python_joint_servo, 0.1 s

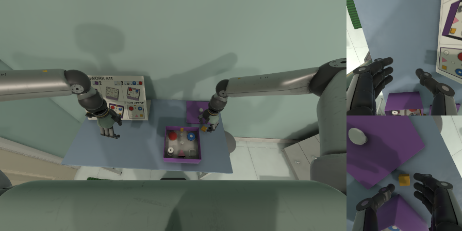R joints 93 36 -124 101 -56 -3 -81, 498 -208 838, 1 2 -100, -59 -81 -3, 41, tips 0 -30 145, 23 29 146, 0 29 147, -23 29 146. L joints 110 59 -126 124 -68 -1 -41, 417 300 937, 0 -1 -100, 98 -21 0, 49, tips 0 34 145, 23 -33 146, 0 -33 147, -23 -33 147. Torso joints 786. Base. Head 0 56. Camera 126 1 1501, 56 0 -83, 0 -100 0
right.servo_j([1.631, 0.630, -2.167, 1.766, -0.982, -0.060, -1.412])
right.gripper.move(0.041)
right.move_thumb(0.000, -0.030, 0.145)
right.move_index(0.023, 0.029, 0.146)
right.move_middle(0.000, 0.029, 0.147)
right.move_ring(-0.023, 0.029, 0.146)
left.servo_j([1.918, 1.025, -2.200, 2.159, -1.192, -0.025, -0.713])
left.gripper.move(0.049)
left.move_thumb(0.000, 0.034, 0.145)
left.move_index(0.023, -0.033, 0.146)
left.move_middle(0.000, -0.033, 0.147)
left.move_ring(-0.023, -0.033, 0.147)
torso.move(0.786)
base.move(0.000, 0.000, 0.000)
head.move(0.000, 0.977)

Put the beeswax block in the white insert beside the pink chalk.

right.servo_j([1.605, 0.618, -2.174, 1.742, -0.962, -0.069, -1.434])
right.move_middle(0.000, 0.028, 0.147)
right.move_ring(-0.023, 0.028, 0.146)
left.gripper.move(0.050)
left.move_middle(0.000, -0.032, 0.147)
left.move_ring(-0.023, -0.032, 0.147)
